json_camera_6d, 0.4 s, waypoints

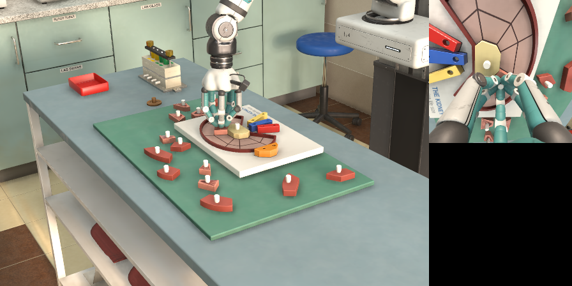R 18 -59 1758, 0 95 32, -95 -10 28, 10, tips 0 -13 146, 13 -4 146, 8 11 146, -7 10 146, -12 -4 146. Base. Camera 1586, -4 -91 -42
{"arm": {"position": [0.018, -0.059, 1.758], "rotation": [-0.299, 0.303, -0.905, -0.954, -0.098, 0.283], "gripper": 0.010, "thumb": [0.000, -0.013, 0.146], "index": [0.013, -0.004, 0.146], "middle": [0.008, 0.011, 0.146], "ring": [-0.007, 0.010, 0.146], "little": [-0.012, -0.004, 0.146]}, "base": [0.000, 0.000, 0.000]}

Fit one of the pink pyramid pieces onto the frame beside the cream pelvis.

{"arm": {"position": [0.018, -0.063, 1.756], "rotation": [-0.299, 0.303, -0.905, -0.954, -0.098, 0.283], "gripper": 0.020, "thumb": [0.000, -0.018, 0.146], "index": [0.016, -0.005, 0.146], "middle": [0.011, 0.014, 0.146], "ring": [-0.011, 0.015, 0.146], "little": [-0.017, -0.006, 0.146]}, "base": [0.000, 0.000, 0.000]}
